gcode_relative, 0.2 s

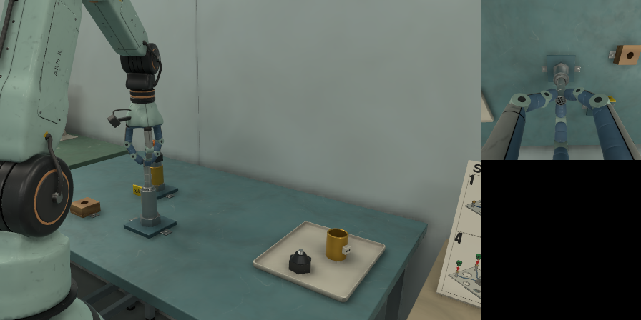R 396 149 1041, 0 1 -100, 58 81 0, 12, tips 0 -14 146, 12 7 145, -12 7 145. Base. Camera -324 -554 1349, 82 48 -30, 51 -86 1

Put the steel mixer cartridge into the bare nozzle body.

G91 G1 X0.1 Y0.0 Z-2.4 A0.0 B0.0 C0.0 S0.1
